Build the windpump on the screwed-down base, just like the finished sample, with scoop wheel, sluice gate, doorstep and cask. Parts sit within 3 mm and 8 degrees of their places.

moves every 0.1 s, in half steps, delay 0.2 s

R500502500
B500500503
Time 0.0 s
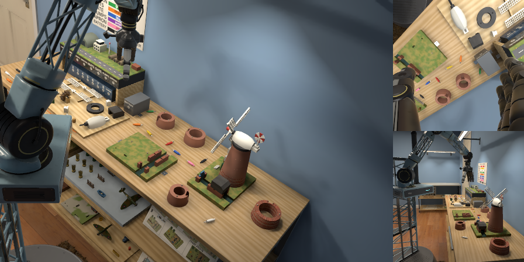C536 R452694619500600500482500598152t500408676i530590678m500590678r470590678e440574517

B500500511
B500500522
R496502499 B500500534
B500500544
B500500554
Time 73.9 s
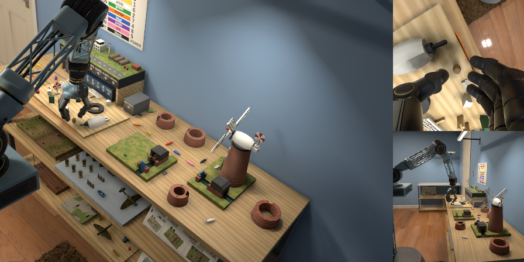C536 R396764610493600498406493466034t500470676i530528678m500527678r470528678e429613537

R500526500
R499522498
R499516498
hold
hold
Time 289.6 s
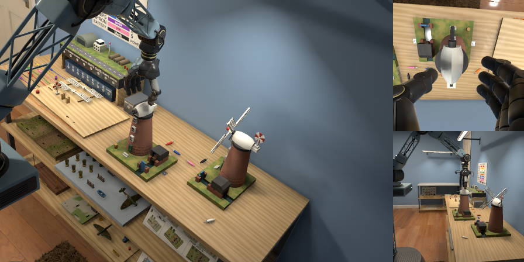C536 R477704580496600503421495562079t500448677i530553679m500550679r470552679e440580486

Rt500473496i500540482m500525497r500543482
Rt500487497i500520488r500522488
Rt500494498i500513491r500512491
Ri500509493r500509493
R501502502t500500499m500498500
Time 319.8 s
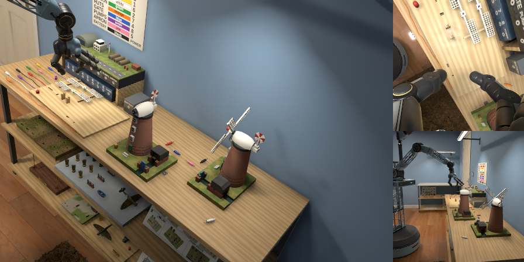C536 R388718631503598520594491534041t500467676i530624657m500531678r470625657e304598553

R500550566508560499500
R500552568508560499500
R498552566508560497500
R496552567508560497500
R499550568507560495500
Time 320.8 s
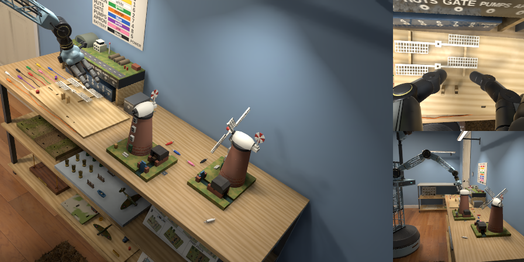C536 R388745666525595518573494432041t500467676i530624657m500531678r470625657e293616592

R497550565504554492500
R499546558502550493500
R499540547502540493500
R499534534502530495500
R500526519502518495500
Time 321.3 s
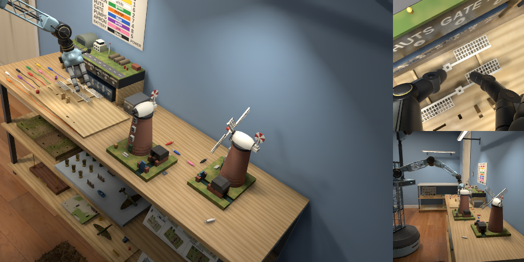C536 R388757682535593506531494405041t500467676i530624657m500531678r470625657e282638615

R500518511501510497500
R500510506
R502506499
R502504495
hold
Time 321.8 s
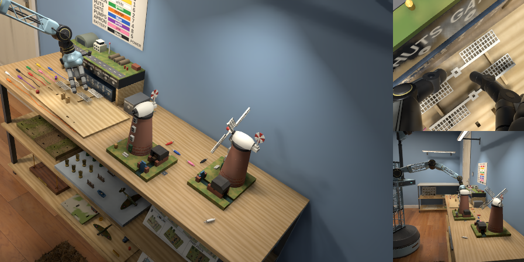C536 R387762686538593502519495402041t500467676i530624657m500531678r470625657e279649620

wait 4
R500498500
hold
hold
hold
R500502500
R501508502
R501518502
R501524502
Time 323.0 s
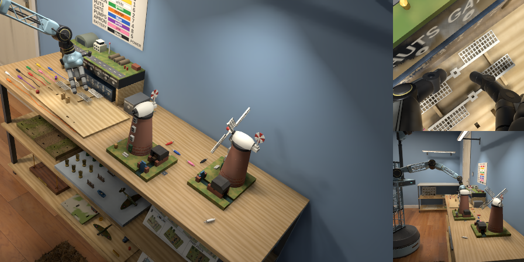C536 R388763686538593502519495402041t500467676i530624657m500531678r470625657e279649620

R501526504
R501526504
R501522502
R501514502
R501504502
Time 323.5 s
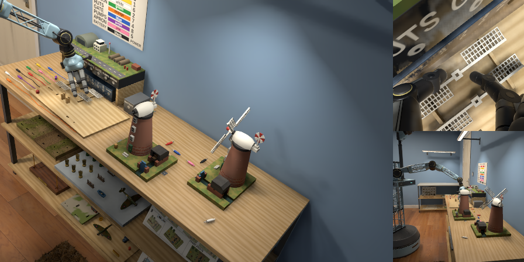C536 R388768687538593502519495402041t500467676i530624657m500531678r470625657e280654621

hold
hold
Rt500503500m500497500
Rt500506500m500494500
Rt500509500m500490500
Rt500503500m500495499r500499501
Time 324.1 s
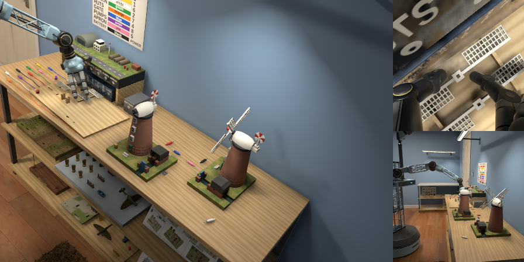C536 R388770687538593503519495402039t500468675i530624657m500530678r470625657e281655621

Rt500512497i500495504m500482494r500496504
Rt500522492i500493506m500468486r500493506
Rt500528488i500492506m500461480r500492507
Rt500522491i500492506m500471486r500489508
Rt500517494i500492506m500478491r500489508
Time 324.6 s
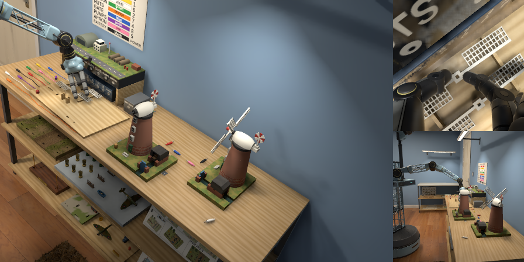C536 R388770687538593503519495402019t500476675i530620661m500518676r470619662e281655621

Rt500511497i500492505m500486496
Rt500509498i500492505m500488497r500492505
Ri500492505m500488496r500497502
Rt500508498i500492505m500488496
R500500500t500510497i500492505m500486495r500499500
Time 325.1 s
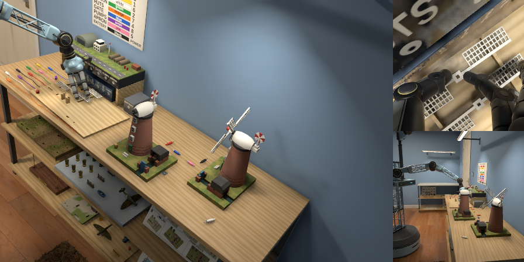C536 R388770687538593502519495402020t500476675i530608669m500519677r470605672e281655621

R500496500t500511496i500491504m500484494r500500499
R500490500t500509497i500493503m500487495r500499500
R500480500t500505498i500494503m500493497r500495502
R500470500m500493498r500493504
R500466500i500499501
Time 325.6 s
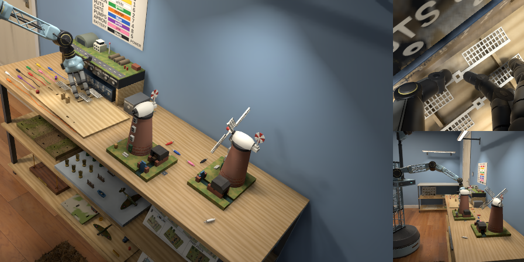C536 R388769687538593502519495402020t500476675i530596675m500519677r470604672e280655621

R499470498r500495502
R501478497
R502484499t500506499m500490497
Rr500499500
hold
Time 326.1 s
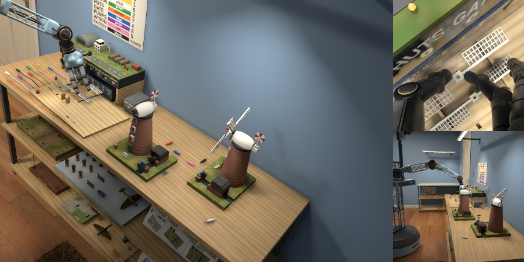C536 R388762687538593502519495402021t500476675i530594677m500520677r470596676e279650620

hold
Rt500505498m500492497
R499494496499498498500m500493498
R498486488501498496500t500504499i500501499m500494498r500501500
R500472477501496491500i500502499r500502499
R502458463502492487500i500503498r500502499
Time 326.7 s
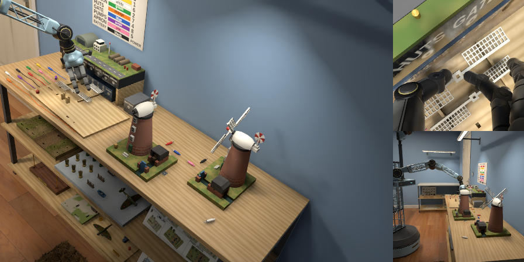C536 R388762687538592502520494402020t500476676i530594677m500520677r470595676e279649620

R506444449502490482500r500502499
R507432434503488478500
R512426419503486473500i500503499r500502499
R516424407503484471500m500495498r500503499
R521430402505484471500m500494498r500502499
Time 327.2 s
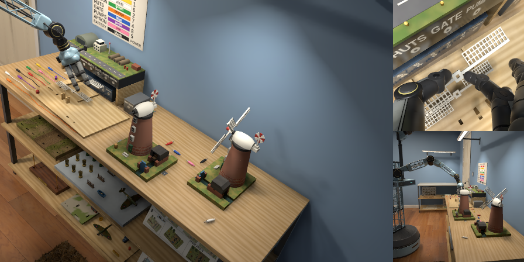C536 R389750677549587508526494404021t500476676i530597675m500520677r470597675e271632618

R526436398507484472500t500505498i500499501m500492497r500499500
R529440395507484472500t500506498i500497501m500490497r500497501
R532442393509484471500t500507497m500489496r500497502
R537448394509484471500t500508497i500497501m500487495e532442427
R541452392512484473500t500509497i500498501m500486495r500498501e544454425
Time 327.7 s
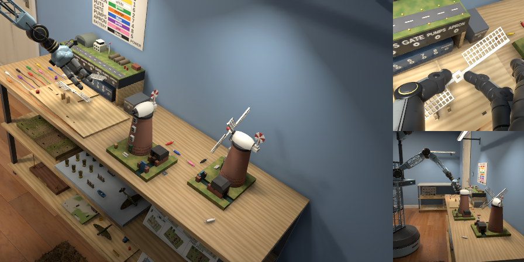C536 R396732652567571521538491408021t500476676i530599675m500520677r470598675e268608605

R545456393512484473500t500510497m500485494
R549460392513484472500t500511497m500483494
R553466392514482474500e570490422
R556476389514482474500
R558484387516482473500t500510497m500485495
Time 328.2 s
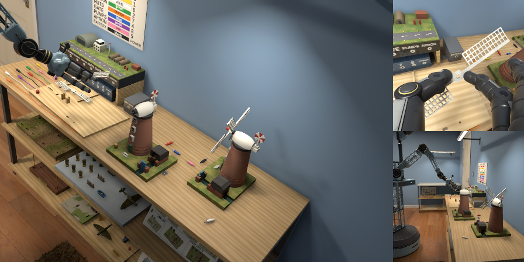C536 R407719625579550537548488413019t500477675i530595676m500519677r470595676e279597586

R557494385517482475500t500508497m500487495e591536434
R560500386519482476500m500488496e595552439
R562504387519482474500t500506498m500489496
R565506388519482474500m500490496r500499500
R568506387519482476500e598584423
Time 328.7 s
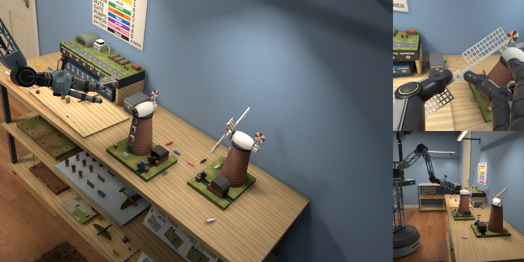C536 R421715597580526554558487420020t500477676i530595676m500520677r470595676e299602569

R574506389522482478500e595594420
R577508394522484478500m500489496e592604417
R582508401522484478500t500507498m500488496e585608411
R583506410522484478500e575612410
R577506424521486480500e562610417
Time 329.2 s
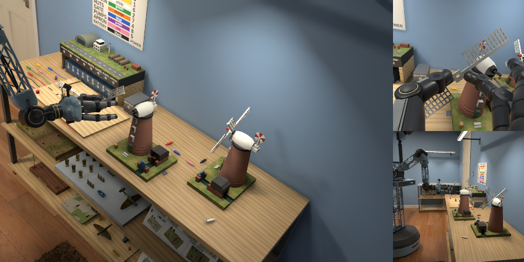C536 R438715570573500568567487427020t500476676i530595676m500520677r470594676e323623550

R571506441517488483500e546600427
R559506462513492489500e532582446
R546504480510496492500e520562467
R532504495505498496500
R518502504
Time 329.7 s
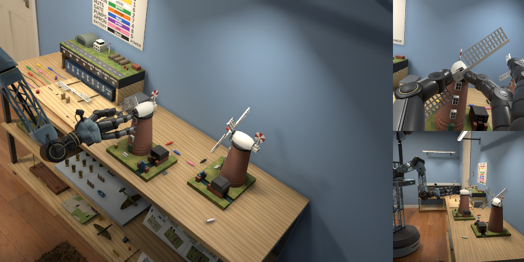C536 R456716553563479575574487434020t500476676i530595676m500520677r470594676e337648530

R510502505t500506498m500490497
R505502507t500503499i500501500m500494498r500502500
Rt500502499i500505497m500495498r500506498
Ri500508496r500508496
R501500502t500503499i500508496r500508496
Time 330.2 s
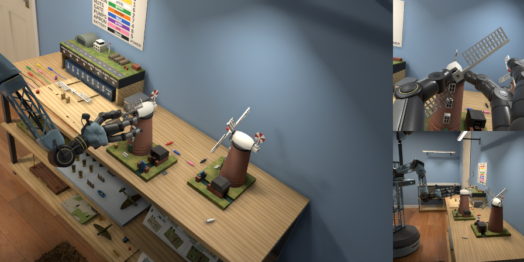C536 R461716553561476575575487435020t500476676i530595676m500520677r470595676e339653528

Rt500504499m500494498r500505497
Rt500505499i500501500m500493498r500501500
Ri500497501r500497502
Ri500496502r500495502
Rr500496502
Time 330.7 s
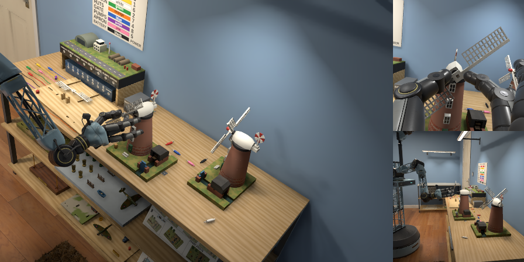C536 R461716554562476575575487435021t500475676i530604672m500520677r470604672e339653529

R501500504
R503500503
R506502506t500504499m500494498r500501499
R507502508499500498500i500501499r500502499
R506504511i500502499r500503498
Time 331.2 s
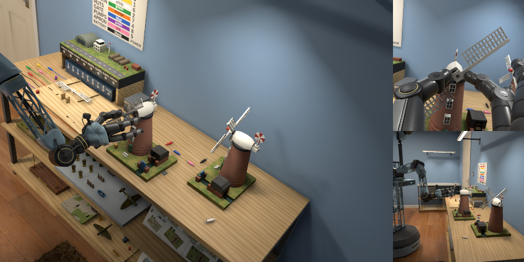C536 R461716554562476575575487435021t500476676i530600674m500520677r470599674e339654529

R506502511i500503498r500503498
R506502511r500503498
R508502510t500503499i500502499
R508502510
R507502508
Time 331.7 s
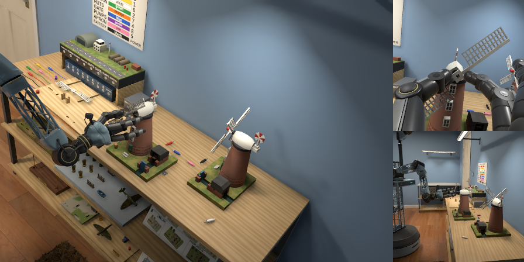C536 R463717556561476575575486435021t500476676i530602672m500520677r470602672e339656529

R505500509i500501499r500502500
R505502509
R505502507
R504502505
Rt500504499i500500501
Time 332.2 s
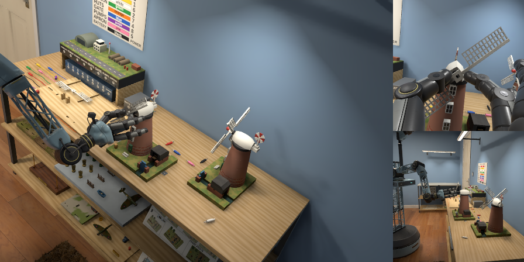C536 R465718559561476575575486435021t500476676i530604671m500520677r470605671e339657530

R501498502i500499501
hold
hold
hold
R500500500
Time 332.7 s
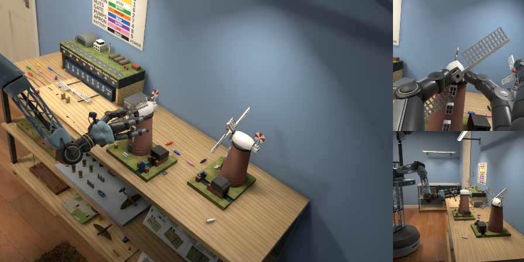C536 R465718560561476575575486435021t500476676i530603672m500520677r470605672e339658530

hold
R501500502
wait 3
R501500502
R504500505
R505502507
R508502510
R510500511
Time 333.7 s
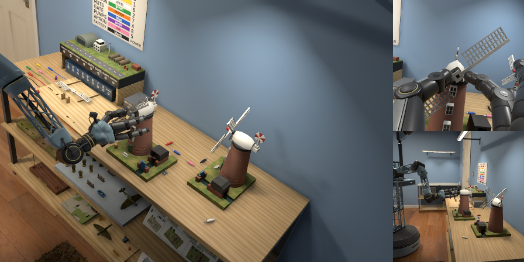C536 R466718560561476575575486435021t500476676i530603672m500520677r470605672e339658530

R511500513
R508500510
R507500508
R504500505
R503502503
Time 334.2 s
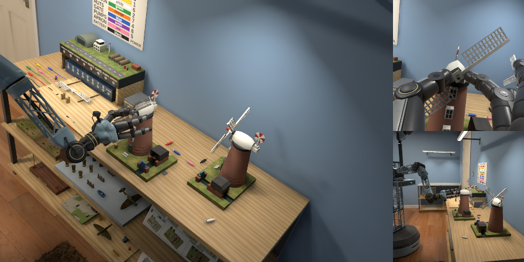C536 R468718563561476575575486435021t500476676i530603672m500520677r470605672e340660531

hold
hold
hold
Rt500503499m500496499
Rt500501500m500499500
Rt500499500m500501500
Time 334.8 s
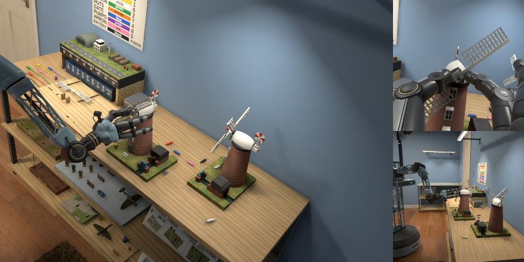C536 R469719564561476575575486435021t500476676i530603672m500520677r470605672e340661531

hold
Rt500499500m500501500
Rt500499500m500501500
Rt500496500m500503500
Rt500492500i500507496m500507500r500506496
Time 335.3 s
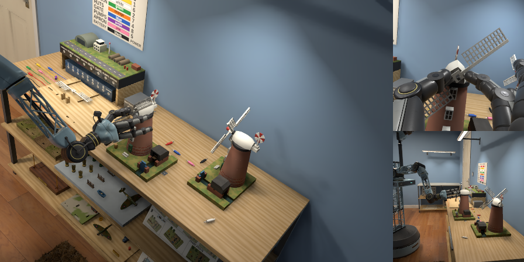C536 R469719564561476575575486435024t500474676i530603672m500521678r470605672e340661531

Ri500514491m500508500r500513491
Ri500515489m500507500r500514490
Ri500513490r500513490
Rt500500499i500509493r500508493
Rr500505495
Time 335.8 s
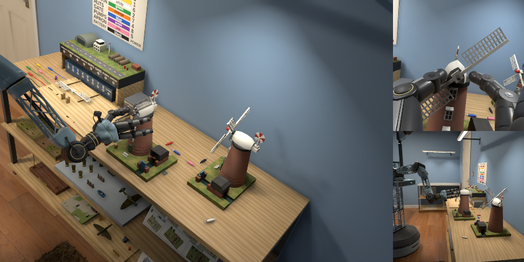C536 R469719564561476575575486435040t500467676i530616664m500530678r470617663e340661531

Ri500503497r500503497
hold
R497498499i500501499
R494498494
R487496488
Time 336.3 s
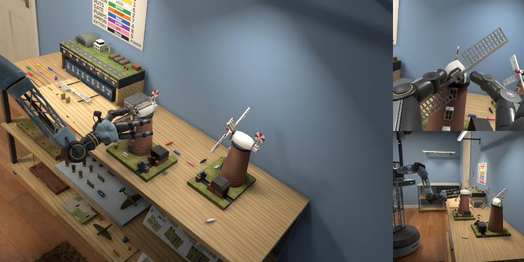C536 R469719564561476575575486435040t500467675i530624657m500531678r470624657e340661531

R480496479
R464494475
R445494475e491460505
R424496484e488450513
R410496498498496501500e484444520
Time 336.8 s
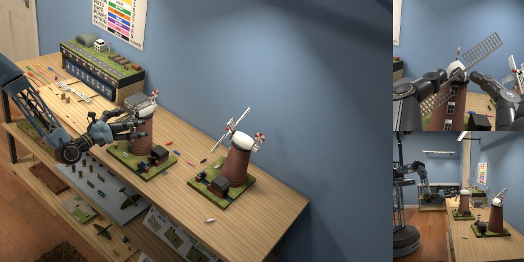C536 R463718559562476575574486434040t500467675i530625657m500531678r470624657e339657530

R397496515494490502500e480438526
R393496527487482507500e476438534
R396496543482474509500e472440542
R403496555474468511500e470444547
R412494565468460511500e469452551
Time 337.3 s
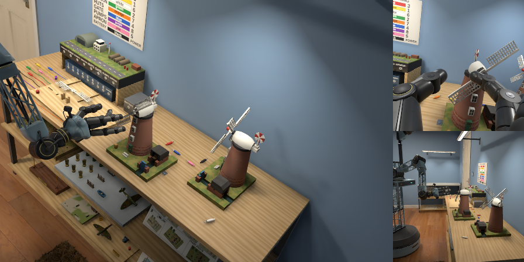C536 R438717561557483580579485440040t500467675i530625657m500531678r470624657e334641537

R423494570464454513500e469460556
R431494575460450512500e468468560
R437494579456450509500e466472565
R438494583455452505500e463476570
R441494586456452501500e461482575
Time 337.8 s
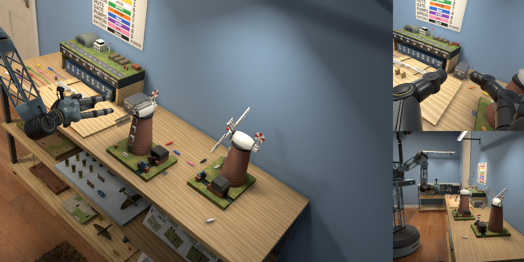C536 R417717578526513596595481476041t500467675i530624657m500531678r470624657e326629550

R442500588457452498500
R443506590456452494500
R444512589457452492500
R444518589457452487500
R448526588461454484500
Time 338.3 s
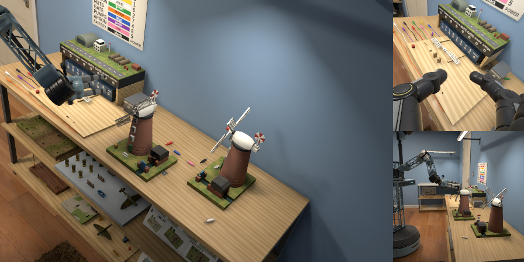C536 R401718599489549587595480523040t500467675i530624657m500531678r470624657e316624568

R448532588462454482500e447520591
R453536589462454477500
R458538593465454474500
R463540594467454471500
R465542593470456470500
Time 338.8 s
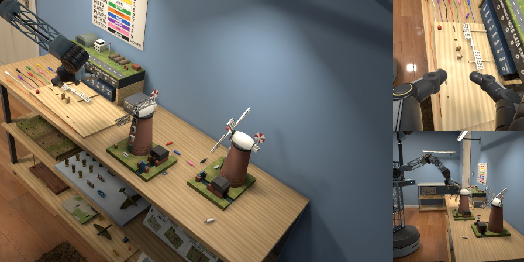C536 R388726621470577556573481565040t500467675i530624657m500531678r470624657e304628590

R468544596472456468500
R472546595475456464500
R474548596479454463500
R479552592482454462500
R484558588485456458500
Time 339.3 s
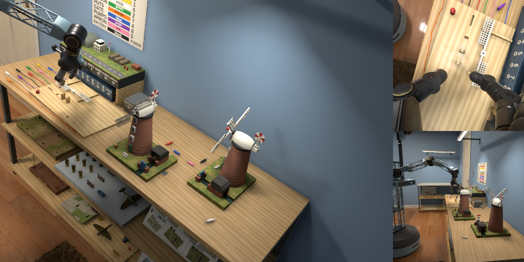C536 R380738644479595524536485592040t500467675i530624657m500531678r470624657e288637610

R489560582487456458500
R490562575492458460500
R495560565496464463500
R501554551498472469500
R502544537498478475500
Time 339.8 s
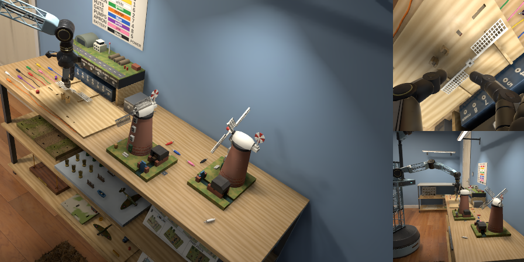C536 R377753666505599510494491599040t500467675i530624657m500531678r470624657e270647625

R502534523499486485500
R500524511501492491500
R501514504
R500506500
R501502497
